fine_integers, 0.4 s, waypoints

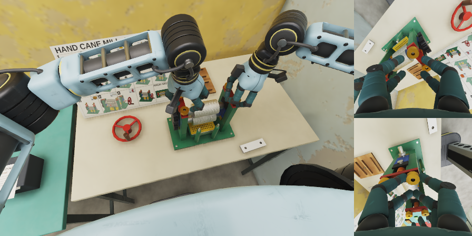R 381 -260 228, 4 19 -98, -97 26 1, 20, tips 18 -18 131, 19 18 131, -19 6 127, -19 -6 127. L 391 -113 252, 16 -13 -98, 63 78 0, 32, tips 18 24 131, 19 -25 131, -19 -23 131, -19 24 131. Base. Camera 118 -18 650, 48 -11 -87, -23 -97 0
38102,-25998,22820,-18172,23666,1938,2043,1833,-1816,13054,1857,1847,13097,-1857,604,12672,-1857,-633,12692,39067,-11326,25237,9752,27779,-1016,3218,1817,2369,13078,1857,-2468,13101,-1857,-2349,13113,-1857,2414,13078,0,0,0

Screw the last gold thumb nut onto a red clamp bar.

39176,-27078,22740,-3494,29237,522,556,1833,-517,12655,1857,-253,12197,-1857,88,12398,-1857,-34,12392,39087,-11324,25214,9774,27759,-1032,3204,1816,2360,13079,1857,-2477,13137,-1857,-2309,13113,-1857,2421,13072,4,-2,3
